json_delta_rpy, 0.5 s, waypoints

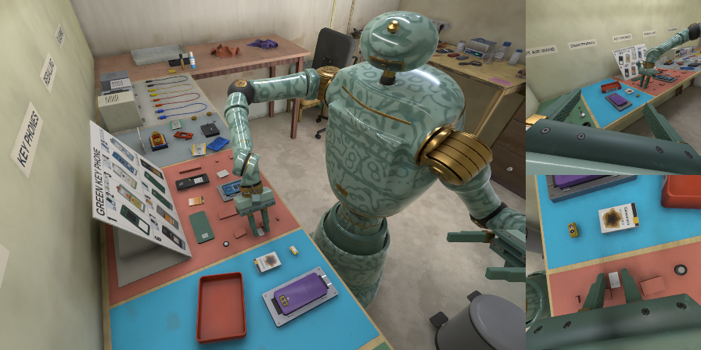R 498 29 15, 1 44 -90, 100 -3 0, 28. L 218 403 209, 86 -51 -7, -49 -77 -40, 110. Base. Camera 719 467 675, -35 -66 -66, -89 46 0

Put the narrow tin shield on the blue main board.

{"right": {"position": {"x": 0.1, "y": -0.1, "z": 0.5}, "grip": 0.13}, "base": {"forward": 0.0, "left": 0.1, "turn_left": 0.0}}
